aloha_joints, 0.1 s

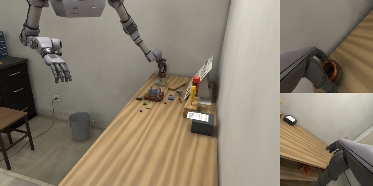R joints -40 8 138 0 -40 0, 323 -291 287, 35 -8 -93, 93 13 34, 96, tips 15 -12 123, 26 105 124, 5 106 125, -16 106 122, -40 102 103. L joints -25 41 48 8 -36 111, 74 755 47, 0 -1 -100, 25 -97 1, 88, tips 15 5 124, 25 -98 126, 5 -98 125, -11 -40 66, -27 -37 60. Torso joints 698. Base. Camera 1273 -666 658, -66 63 -41, 68 73 3
[-0.437, 0.719, 0.838, 0.141, -0.635, 1.932, 0.92, 0.015, 0.005, 0.124, 0.025, -0.098, 0.126, 0.005, -0.098, 0.125, -0.011, -0.040, 0.066, -0.027, -0.037, 0.060, -0.698, 0.146, 2.402, -0.001, -0.706, -0.005, 1.00, 0.015, -0.012, 0.123, 0.026, 0.105, 0.124, 0.005, 0.106, 0.125, -0.016, 0.106, 0.122, -0.040, 0.102, 0.103, 0.698, 0.000, 0.000, 0.000]

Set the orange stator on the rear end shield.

[-0.377, 0.692, 0.749, 0.109, -0.594, 1.913, 0.92, 0.015, 0.004, 0.124, 0.025, -0.098, 0.126, 0.005, -0.097, 0.125, -0.011, -0.040, 0.066, -0.027, -0.037, 0.060, -0.698, 0.146, 2.401, 0.000, -0.706, -0.005, 1.00, 0.015, -0.012, 0.123, 0.026, 0.105, 0.124, 0.005, 0.106, 0.125, -0.016, 0.106, 0.122, -0.040, 0.102, 0.103, 0.698, 0.000, 0.000, 0.000]
